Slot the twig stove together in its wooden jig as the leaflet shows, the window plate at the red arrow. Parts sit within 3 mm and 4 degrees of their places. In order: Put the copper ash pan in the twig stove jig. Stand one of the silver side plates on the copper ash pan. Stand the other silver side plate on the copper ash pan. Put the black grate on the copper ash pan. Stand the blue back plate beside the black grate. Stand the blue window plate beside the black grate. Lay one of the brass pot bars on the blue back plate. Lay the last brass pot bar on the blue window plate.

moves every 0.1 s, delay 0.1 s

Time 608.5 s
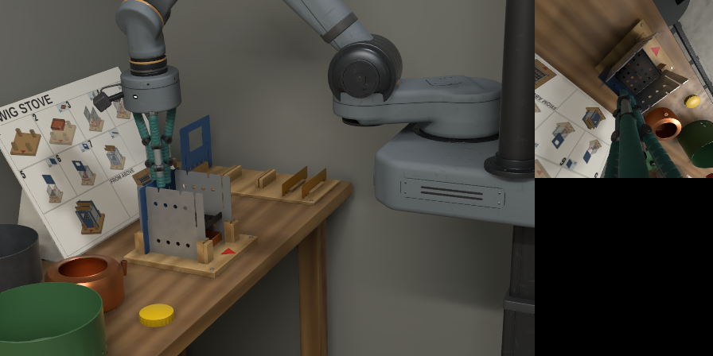C519 R450626629502600506590501457008e495518611

hold
hold
hold
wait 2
R500489500500500500504
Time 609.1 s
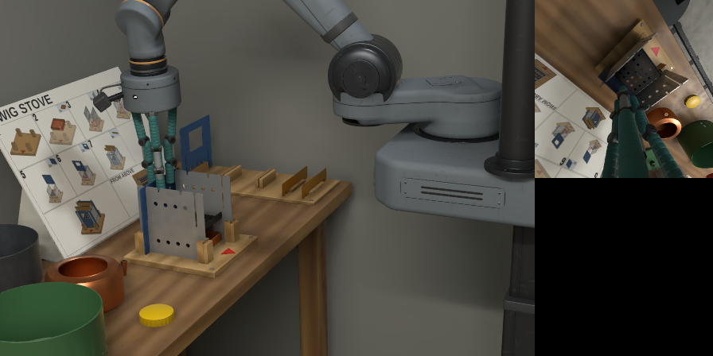C519 R450626629502600506590501457021e495518611

R500478501
R501473510501500500500
R503475521502500499500
R503482536503500498500
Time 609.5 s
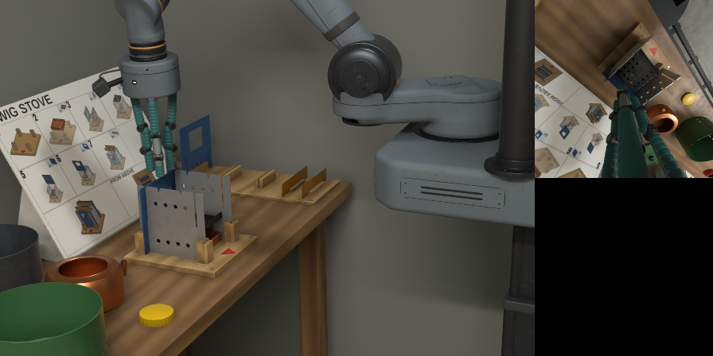C519 R450618630501600507590502457025e498515611

R503490547503500498500
R503496552504500497500
R504497552504500498500
R504498551504500498500
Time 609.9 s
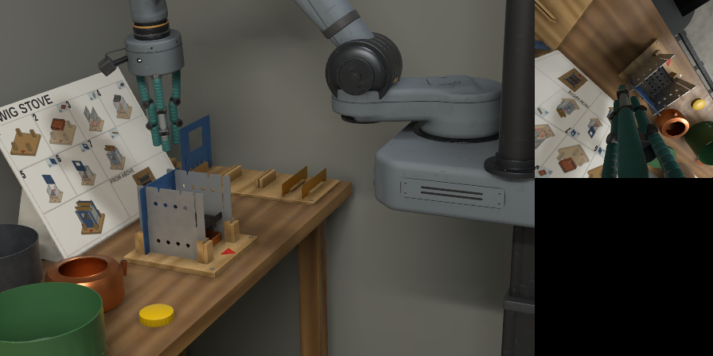C519 R452612649504599512590501457025e499516620

R504499552504500498500
R504500552504500498500
R504500552504500499500
R504500552505500499500
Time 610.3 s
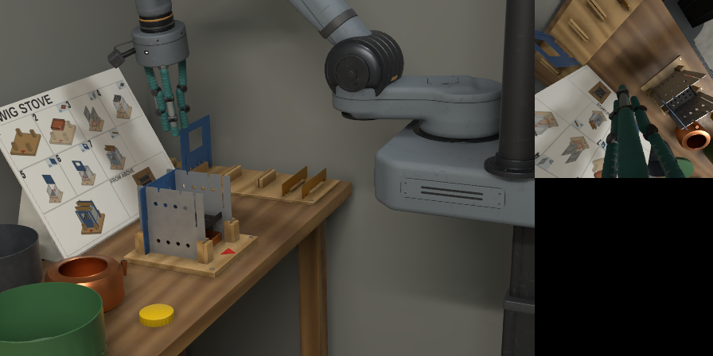C519 R454612671508598517590500457025e497520632

R504500552505500499500
R503501551504500498500
R503502552504500498500
R504504553505500499500
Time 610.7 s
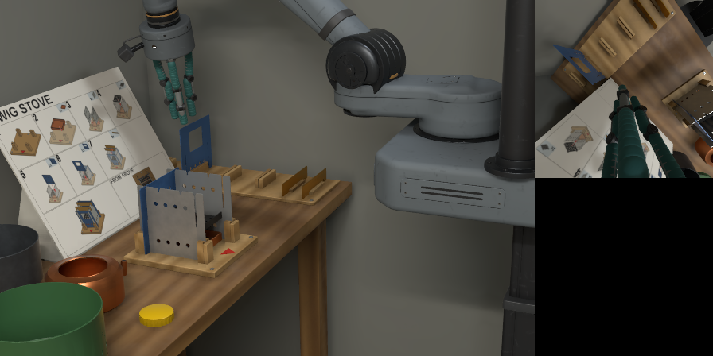C519 R456612694511597522590500457025e495527645

R504505552505500499500
R504507551504500499500
R503510547504500499500
R502514535504500499500
